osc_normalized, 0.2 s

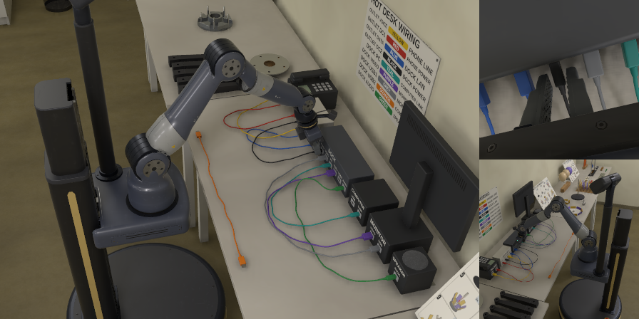R 638 81 43, 33 0 -95, -1 -100 0, 19. Base. Camera -38 -1305 1280, 21 73 -65, 96 -26 2

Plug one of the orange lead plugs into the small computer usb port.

[-0.112, -0.066, 0.087, -0.001, 0.001, -0.114, 0.67, 0.000, 0.000, 0.000]
